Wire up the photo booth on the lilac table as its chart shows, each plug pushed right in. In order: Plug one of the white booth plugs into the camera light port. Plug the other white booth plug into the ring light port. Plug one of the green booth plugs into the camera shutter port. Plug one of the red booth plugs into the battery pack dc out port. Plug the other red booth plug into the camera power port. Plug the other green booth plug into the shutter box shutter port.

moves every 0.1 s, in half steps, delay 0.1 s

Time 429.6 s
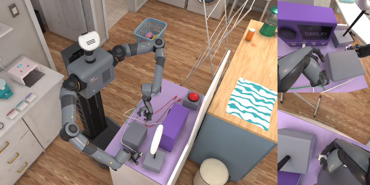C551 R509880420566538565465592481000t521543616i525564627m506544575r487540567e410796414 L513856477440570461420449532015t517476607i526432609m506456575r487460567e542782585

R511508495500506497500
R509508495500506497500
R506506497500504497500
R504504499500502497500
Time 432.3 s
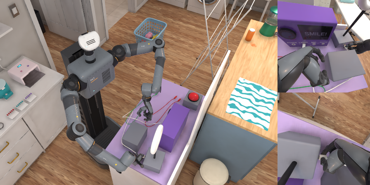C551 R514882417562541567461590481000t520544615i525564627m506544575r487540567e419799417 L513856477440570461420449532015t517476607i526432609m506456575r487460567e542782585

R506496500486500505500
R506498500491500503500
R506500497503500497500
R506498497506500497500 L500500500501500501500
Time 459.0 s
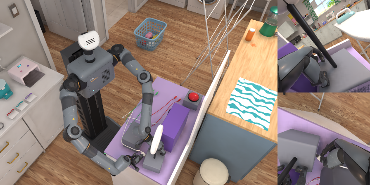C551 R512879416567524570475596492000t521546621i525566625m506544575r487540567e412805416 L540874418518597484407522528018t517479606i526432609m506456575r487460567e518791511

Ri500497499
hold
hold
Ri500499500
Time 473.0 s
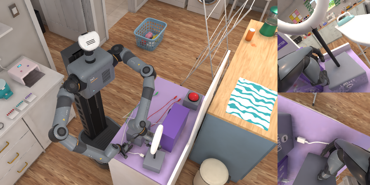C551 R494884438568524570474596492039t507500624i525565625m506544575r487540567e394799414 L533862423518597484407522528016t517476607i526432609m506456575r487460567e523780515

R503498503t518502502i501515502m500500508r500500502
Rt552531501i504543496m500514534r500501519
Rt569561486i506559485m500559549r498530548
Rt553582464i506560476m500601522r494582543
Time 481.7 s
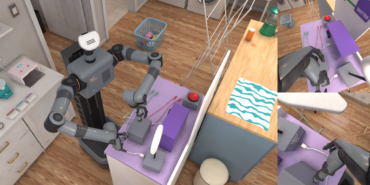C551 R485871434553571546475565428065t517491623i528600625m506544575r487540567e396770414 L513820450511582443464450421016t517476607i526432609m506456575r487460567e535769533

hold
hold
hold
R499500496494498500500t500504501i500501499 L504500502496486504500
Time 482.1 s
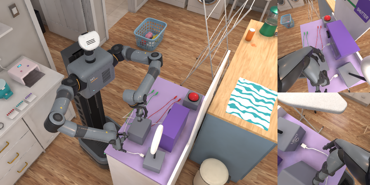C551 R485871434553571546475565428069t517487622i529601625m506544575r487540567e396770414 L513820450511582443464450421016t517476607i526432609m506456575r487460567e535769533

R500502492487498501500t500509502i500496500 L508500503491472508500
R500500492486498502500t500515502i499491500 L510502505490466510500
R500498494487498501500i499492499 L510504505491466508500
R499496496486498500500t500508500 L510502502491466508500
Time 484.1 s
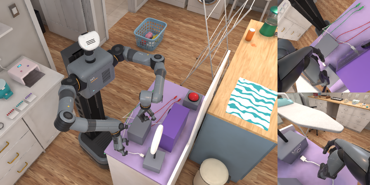C551 R488873426551585511480524405019t518522608i526571609m506544575r487540567e410768415 L527824450551577461570436467016t517476607i526432609m506456575r487460567e539779539

R523514492487498498500 L514506498493466510500
R523514492490500498500 L513504496493466510500
R523514492493500498500 L513504496493466510500
R521514496494500500500 L514504498493468510500
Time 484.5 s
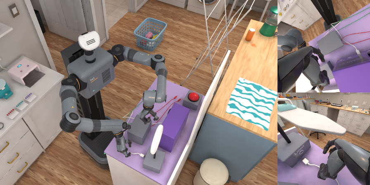C551 R492876424552585505481517403020t517522608i526572609m506544575r487540567e416772416 L530825450555578470579440488016t517476607i526432609m506456575r487460567e540781540

R518512496494500500500 L514504498493468510500
R518510496 L516504496491466511500
R516510496497500500500 L514504495491466511500
R513510496 L513506496493466510500
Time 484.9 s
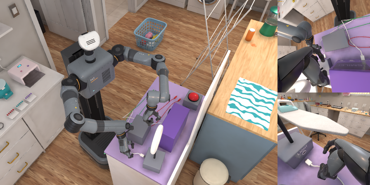C551 R497879423552585502481514403020t517522608i526572609m506544575r487540567e421775417 L533826449555581481583447516016t517476607i526432609m506456575r487460567e540783542

R511508497 L514504498494470508500
R507504499 L510502499497482506500
L503500500
hold
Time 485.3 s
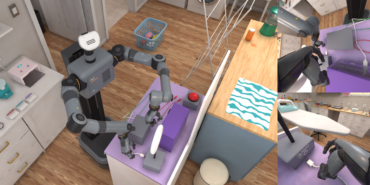C551 R499880422552585501481513403020t517522608i526572609m506544575r487540567e423776417 L536827449553584488582452532016t517476607i526432609m506456575r487460567e541784544

L497498500500500500500
hold
R503500500 L500500500
R514508498499498501500
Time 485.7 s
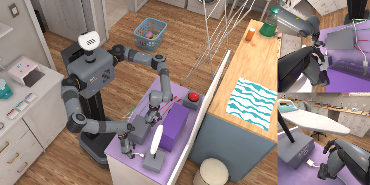C551 R499880422552585501481513403020t517522608i526572609m506544575r487540567e423776417 L535827449553584488582453532016t517476607i526432609m506456575r487460567e541784544

R527518494499496501500e524508508
R534522492500494500500
R536522494
R533522494499496501500
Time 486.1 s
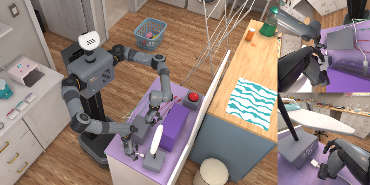C551 R505884421551586503484512402020t517522608i526572609m506544575r487540567e428778419 L536827449553584488582452532016t517476607i526432609m506456575r487460567e541784544

R530522494499496501500
R528524495
R524524496
R514516498
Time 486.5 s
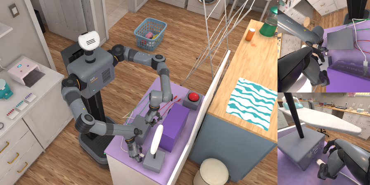C551 R512890420551586503486512402020t517522608i526572609m506544575r487540567e433783421 L535827449553584488582452532016t517476607i526432609m506456575r487460567e541784544

hold
hold
hold
hold
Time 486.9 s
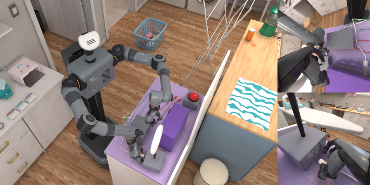C551 R513891420551586503486512402020t517522608i526572609m506544575r487540567e434785422 L536827449553584488582452532016t517476607i526432609m506456575r487460567e541784544

hold
R500504500500498500500
R500508500
R500512500
R499512501500498500500
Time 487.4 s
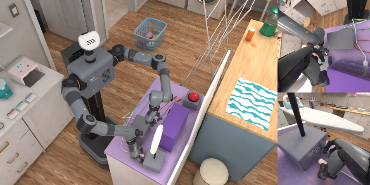C551 R513892419551586504487512402020t518522607i526572609m506544575r487540567e434786422 L536827449553584488582452532016t517476607i526432609m506456575r487460567e541784544

R500498500500500500500t499499501
hold
R501500499500500500500
hold
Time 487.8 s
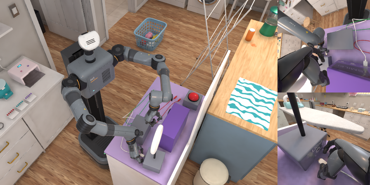C551 R513892419551586504487512402020t518521608i526572609m506544575r487540567e434786422 L536827449553584488582452532016t517476607i526432609m506456575r487460567e541784544

hold
hold
R500498500
R500496500
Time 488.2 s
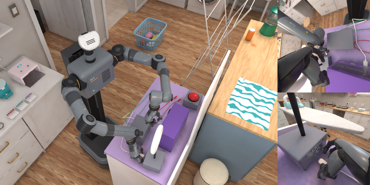C551 R513892419551586504487512402021t518521608i526572609m506544575r487540567e434786422 L535827449553584488582452532016t517476607i526432609m506456575r487460567e541784544

R497496494
R495498491
R492500488
R492500488
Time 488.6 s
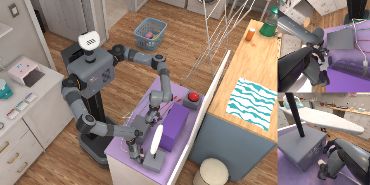C551 R512891418551586504487512402021t517521608i526572609m506544575r487540567e433785421 L536827449553584488582452532016t517476607i526432609m506456575r487460567e541784544

R493500487
R493500487
R493500487
R493500490
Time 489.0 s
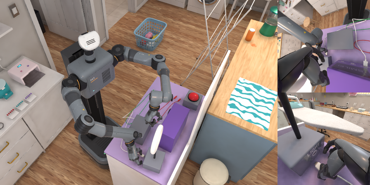C551 R511891416551586504487512402021t517521608i526572609m506544575r487540567e432785420 L536827449553584488582452532016t517476607i526432609m506456575r487460567e541784544

hold
hold
hold
R500498500497500500500
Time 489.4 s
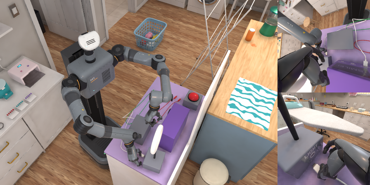C551 R510891414551586504487512402021t517521608i526572609m506544575r487540567e431785420 L536827449553584488582452532016t517476607i526432609m506456575r487460567e541784544

R501496501491500503500
R501494504489500505500
R503494506489500505500
R503498506490500504500
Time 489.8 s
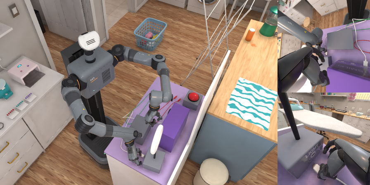C551 R510891414549587500487507401021t517521608i526572609m506544575r487540567e432785421 L535827449553584488582452532016t517476607i526432609m506456575r487460567e541784544

R500502503
R500504500
R500504500
R500504500
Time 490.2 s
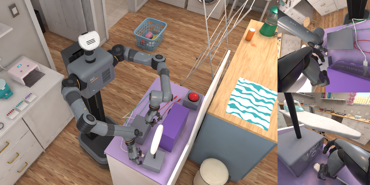C551 R510891415548588496487502401021t517521608i526572609m506544575r487540567e434785422 L536827449553584488582452532016t517476607i526432609m506456575r487460567e541784544

R500504500
R500500500
hold
R500500500
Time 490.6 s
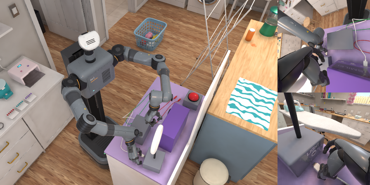C551 R510891415548588496487502401021t517521608i526572609m506544575r487540567e434785422 L535827449553584488582452532016t517476607i526432609m506456575r487460567e541784544

hold
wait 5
R499502499
R495502494
R492502491t500500499
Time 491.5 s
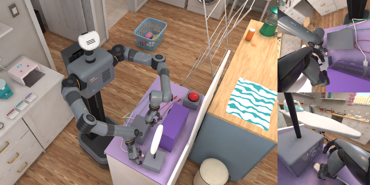C551 R510891415548588496487502401021t517521608i526572609m506544575r487540567e434785422 L536827449553584488582452532016t517476607i526432609m506456575r487460567e541784544

R492502491
R492502491
R493500490
R495500491t500500501
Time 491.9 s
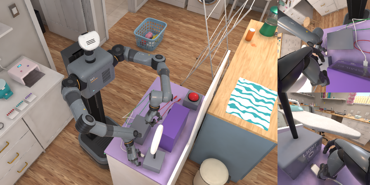C551 R508892413548588496487502401021t518521607i526572609m506544575r487540567e433785421 L536827449553584488582452532016t517476607i526432609m506456575r487460567e541784544

R493500493
R495502494
hold
hold
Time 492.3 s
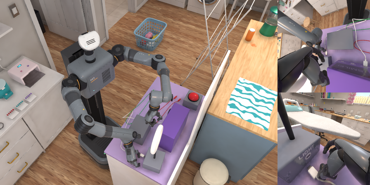C551 R507892411548588496487502401021t517521608i526572609m506544575r487540567e432785420 L536827449553584488582452532016t517476607i526432609m506456575r487460567e541784544

hold
R500496503500498500500
R500492506500496500500
R502490514499492501500
R506494521497490500500
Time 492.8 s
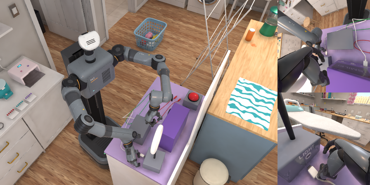C551 R507891412548588496489502401021t517521608i526572609m506544575r487540567e431784420 L536827449553584488582452532016t517476607i526432609m506456575r487460567e541784544

R511496526497490500500
R512498527499488501500
R511500526499488501500
R508504523500490500500
